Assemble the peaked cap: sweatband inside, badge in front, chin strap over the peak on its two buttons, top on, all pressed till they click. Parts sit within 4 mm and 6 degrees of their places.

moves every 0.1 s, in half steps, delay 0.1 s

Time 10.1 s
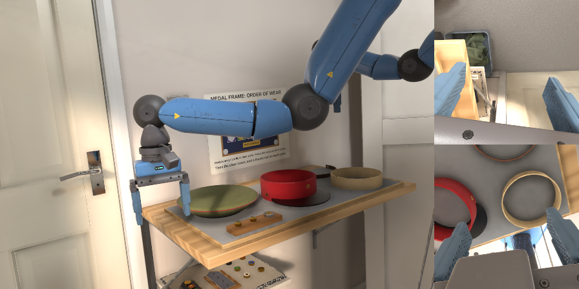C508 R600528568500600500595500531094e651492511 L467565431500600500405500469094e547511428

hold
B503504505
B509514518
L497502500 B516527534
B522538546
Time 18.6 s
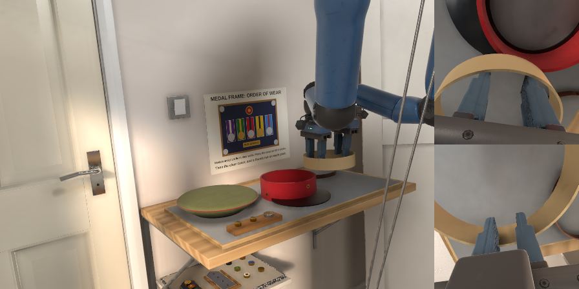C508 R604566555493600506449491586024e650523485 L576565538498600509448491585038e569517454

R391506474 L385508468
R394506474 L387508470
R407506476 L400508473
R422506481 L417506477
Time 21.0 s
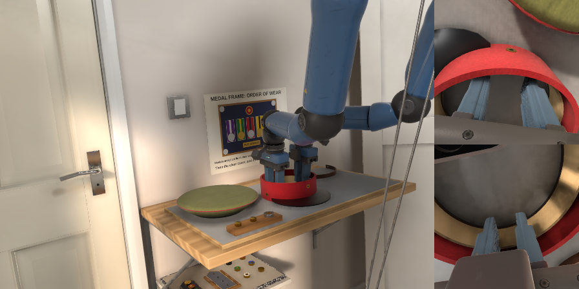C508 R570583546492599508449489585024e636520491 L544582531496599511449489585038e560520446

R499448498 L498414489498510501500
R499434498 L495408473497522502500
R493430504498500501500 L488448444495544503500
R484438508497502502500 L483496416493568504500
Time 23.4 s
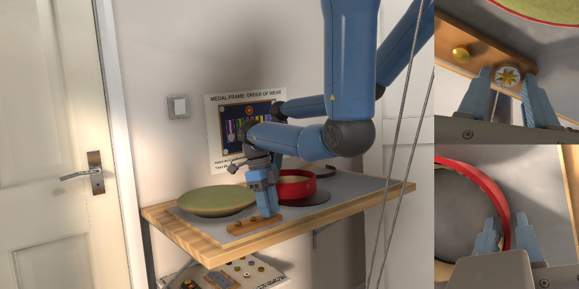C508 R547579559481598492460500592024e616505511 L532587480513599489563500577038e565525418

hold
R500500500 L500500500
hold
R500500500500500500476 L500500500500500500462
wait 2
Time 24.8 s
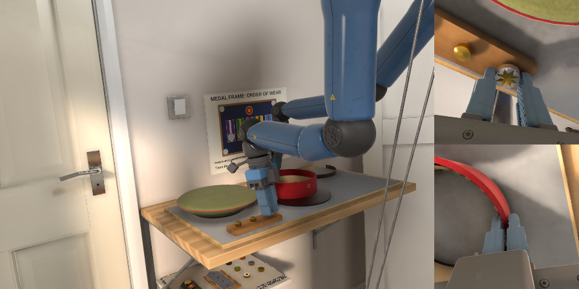C508 R549579560480598493463499593007e618507511 L533584480513599490563499577028e566525417

R536500515498518501500 L544468532533506515500
R540500515499520498500 L566488548550508520500
R540500515500520500500 L575494555560510524500
R537500514500520500500 L576494556563510524500
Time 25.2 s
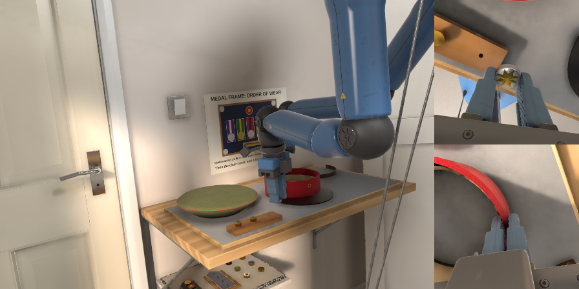C508 R556579564479598496477499597007e624510509 L543578488501598518568486572028e572523400

R529500512499516498500 L573494556563510524500
R522500509499512498500 L567494555560510524500
R513500506498508501500 L556498548556510522500
R508500505498506501500 L545502542552510519500
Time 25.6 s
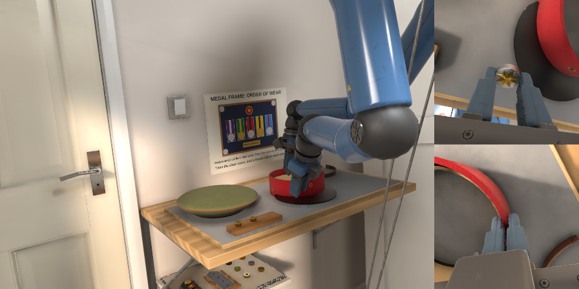C508 R562579566479598498489499599007e627512508 L559577500487579560577470557028e564519385

R507500503 L537504536547508518500
L530506529537508514500
L522506524529506512500
L518506522526504512500
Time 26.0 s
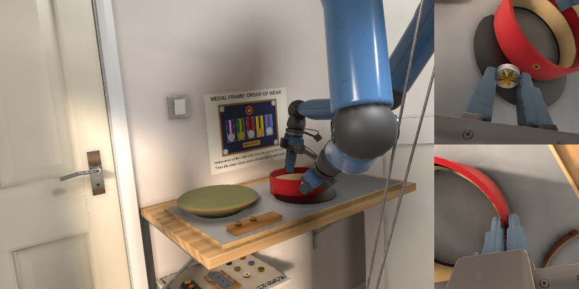C508 R563579567479598498491500600007e628512508 L566578507483554582584464541028e558519387

L517506520528506511500
L516506521528506511500
L514506519528504511500
L516504518528504511500
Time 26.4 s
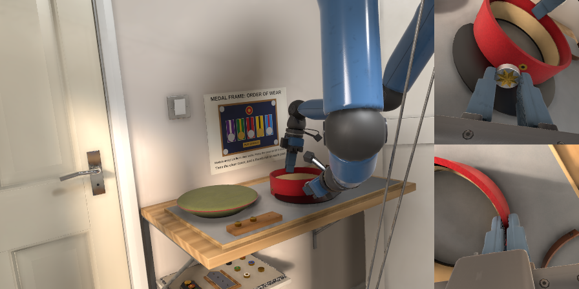C508 R563579567479598498491500600007e628512508 L569580512482535592588464530028e557521393

L515504517525504510500
L514502515521504508500
L507504515512504504500
L500506512
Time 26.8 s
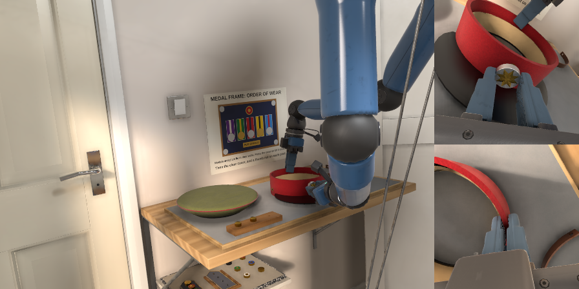C508 R563579567479598498491500600007e628512508 L573581515483517597591466521028e559523400

hold
hold
L501498502500498500500
L503498505
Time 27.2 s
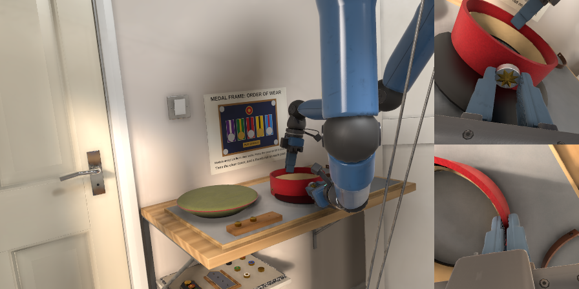C508 R563579567479598498491500600007e628512508 L572582516484516597591466521028e560523400

L504498510501496502500
L501500509
L498500508
L498500508
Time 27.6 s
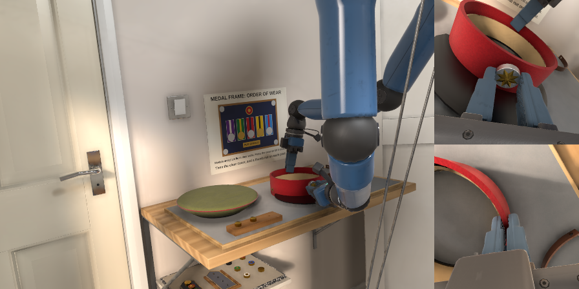C508 R563579567479598498491500600007e628512508 L573582518482516597591466523028e560523402

L497498511
R501502494 L497498514
R502502492 L496500517
R503504486 L497498518
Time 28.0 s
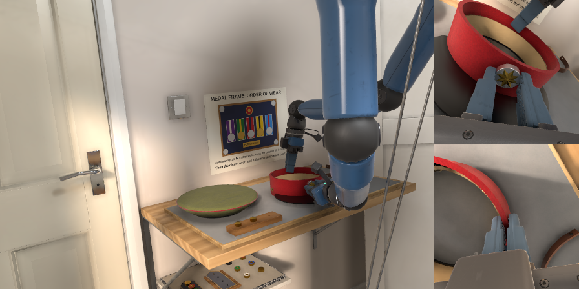C508 R563579567479598499491499600007e628512507 L572582520482516597591466523028e561524404

R504508483 L497498521
R503508486 L498498515
R501506490 L500498507
R500504493 L501498502
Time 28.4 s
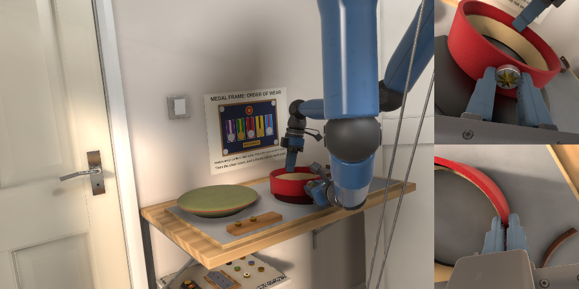C508 R563579567479598500491498600007e628512507 L572582520482516597591466523028e561524404

R501502497 L503498498
R501500497
hold
hold
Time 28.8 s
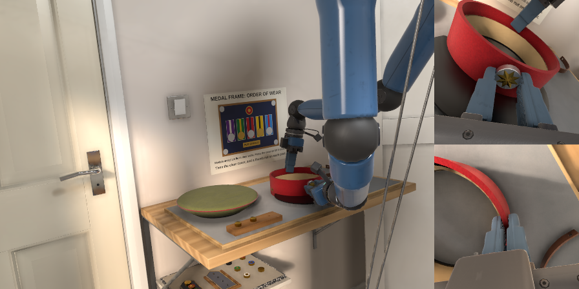C508 R563579567479598499490499600007e628512508 L572582520482516597591466523028e561524404

hold
L499498498500500500510
L499498498500500500507
hold
hold
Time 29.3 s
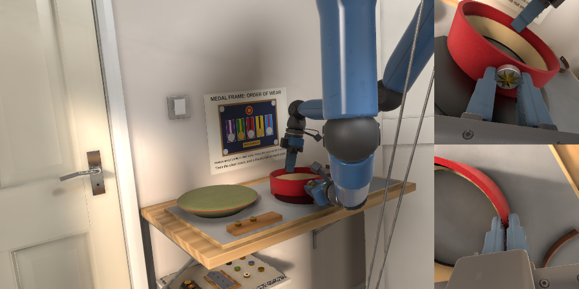C508 R563579567479598498491500600007e628512508 L572582520482516597591466523028e561524404

hold
hold
L502500496
L504500488
